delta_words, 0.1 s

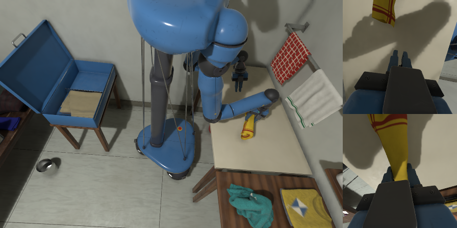R 585 838 593, 0 100 0, 95 0 -31, 38. L 541 805 812, 21 91 -36, -96 26 11, 14. Base. Camera 1215, 8 81 58, 99 -10 0

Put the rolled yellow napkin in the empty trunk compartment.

R right 0 close 4 B497498486
